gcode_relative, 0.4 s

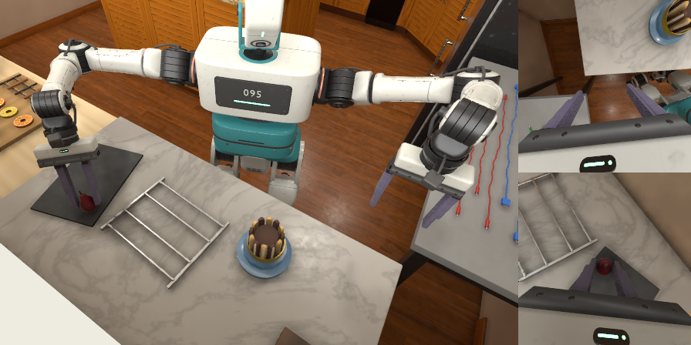R 431 -392 922, 41 19 -89, 42 -91 0, 40. L 400 379 1055, 0 0 -100, -31 -95 0, 104. Base. Camera 812 98 1618, -63 -6 -77, -15 99 5

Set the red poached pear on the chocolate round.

T1 G91 G1 X0.1 Y-0.1 Z9.5 A0.0 B0.0 C0.0 S35.0
